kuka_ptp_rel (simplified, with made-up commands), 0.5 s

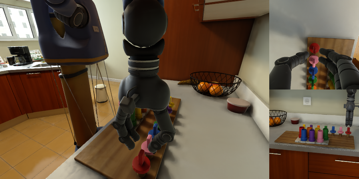R joints -32 117 -6 90 -49 23 -57, 595 -832 128, -1 0 -100, -95 31 1, 30, tips 0 -27 177, 15 25 178, -15 25 178. Torso joints 845. Base. Camera 617 -1074 365, -15 92 -37, 99 15 -2

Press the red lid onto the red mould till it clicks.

PTP_REL {A1 -0.20, A2 -0.08, A3 -0.01, A4 -0.04, A5 0.24, A6 -0.19, A7 -0.14}
GRIP(24.3)
SET_thumb({thumb_x 0.0, thumb_y 4.1, thumb_z 0.0})
SET_index({index_x 0.0, index_y -4.1, index_z 0.1})
SET_middle({middle_x 0.0, middle_y -3.7, middle_z 0.1})
